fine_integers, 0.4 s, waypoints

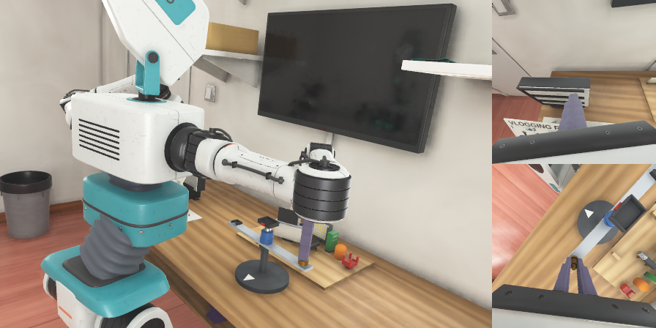R 255 -409 147, 0 0 -100, 94 35 0, 15. L 507 319 330, 67 2 -74, 0 -100 -3, 0. Base. Camera -539 -774 600, 78 57 -26, 60 -79 9
25546,-40907,14681,-17886,-25791,8,1475,50653,31851,32997,-29114,165,-11153,0,0,0,0

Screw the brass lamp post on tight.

25541,-40862,14750,-27165,-15729,-10,15,50680,31837,33006,-29116,166,-11151,0,1,-12,-3
